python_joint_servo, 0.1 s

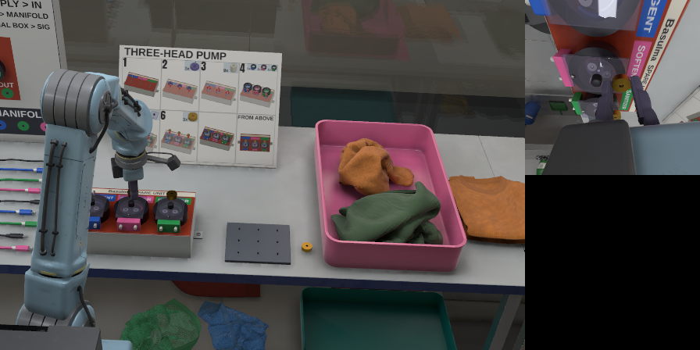R joints 16 19 6 117 -17 52 -128, 474 -77 119, 0 0 -100, 96 29 0, 23. Torso joints 471. Camera -809 -322 1177, 79 -3 -61, 1 -100 5
arm.servo_j([0.273, 0.327, 0.111, 2.037, -0.296, 0.909, -2.234])
arm.gripper.move(0.023)
torso.move(0.471)

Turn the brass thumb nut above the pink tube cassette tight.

arm.servo_j([0.180, 0.325, 0.016, 2.036, -0.253, 0.910, -1.800])
arm.gripper.move(0.000)
